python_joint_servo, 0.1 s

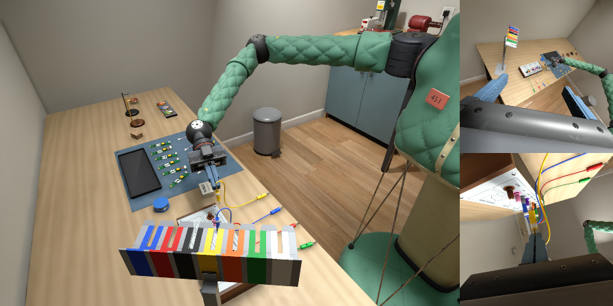R joints 88 51 -105 98 -11 40 -95, 799 -112 931, 1 95 -30, -100 1 1, 1. L joints 50 70 11 132 -72 88 33, 491 374 1367, 63 -56 -54, -54 -81 22, 110. Torso joints 613. Camera 905 470 1453, -21 -79 -58, -95 30 -6
right.servo_j([1.544, 0.888, -1.840, 1.705, -0.194, 0.697, -1.653])
right.gripper.move(0.001)
left.servo_j([0.868, 1.220, 0.185, 2.306, -1.265, 1.538, 0.570])
left.gripper.move(0.110)
torso.move(0.613)

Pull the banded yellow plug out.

right.servo_j([1.564, 0.883, -1.858, 1.699, -0.220, 0.707, -1.642])
right.gripper.move(0.000)
left.servo_j([0.866, 1.220, 0.187, 2.306, -1.265, 1.539, 0.570])
